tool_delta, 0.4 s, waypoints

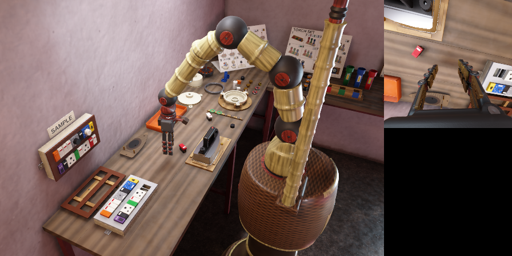R -109 1002 1173, -1 100 -1, -19 -1 -98, 58. Base. Camera 1122, 0 61 80, 100 0 0

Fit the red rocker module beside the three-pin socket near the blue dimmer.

R525413499501502426500 B500500500
